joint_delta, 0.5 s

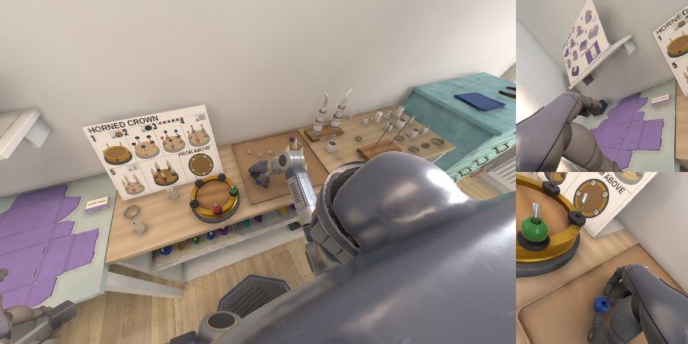R joints 83 12 -59 102 33 -77 -26, 441 -308 9, -1 11 -99, 99 14 1, 18, tips 17 23 106, 17 70 108, 7 43 74, -10 40 66, -22 39 60. L joints -81 29 126 141 22 -66 -43, 400 329 202, 54 17 -83, -79 -24 -56, 96, tips 15 12 123, 21 -106 124, 4 -106 125, -13 -107 122, -28 -104 102. Torso joints 559. Base. Head -37 52. Camera 93 -46 634, 50 -37 -78, -60 -80 0

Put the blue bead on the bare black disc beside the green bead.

R502491500491495510489492t500504500i501492500m500500500r500500500l500500500 B500500500
